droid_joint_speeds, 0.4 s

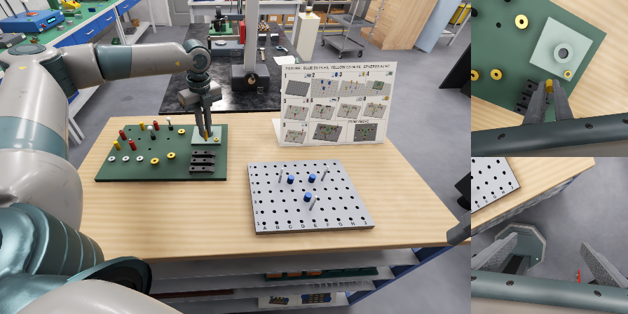R joints 103 55 -84 129 -74 98 -105, 453 -260 224, 0 0 -100, 0 -100 0, 128. L joints 97 64 -100 99 -88 86 -79, 585 445 96, 0 1 -100, 91 -41 0, 14. Torso joints 717. Base. Head 31 45. Camera 125 43 574, 61 36 -71, 51 -86 0

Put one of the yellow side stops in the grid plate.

[0.01, 0.00, 0.01, 0.00, 0.01, 0.01, 0.00, 0.00, 0.02, -0.41, -0.03, 0.06, 0.03, -0.03, 0.30, 1.00, -0.006, 0.000, 0.000, 0.000, 0.00, 0.00]
